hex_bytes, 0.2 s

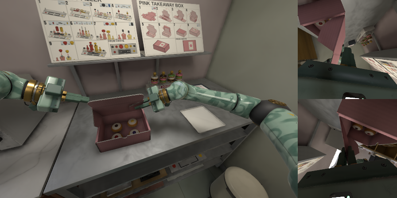R -56 300 369, -92 40 -1, 26 59 -77, 7. L -255 232 325, 72 54 43, -13 -50 85, 0. Base. Head -18 35. Camera 443, 0 57 82, 100 0 0

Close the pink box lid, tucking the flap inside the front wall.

8328498198AE7F06A3FED71B77A8A081B8B8970FFF800800800800800
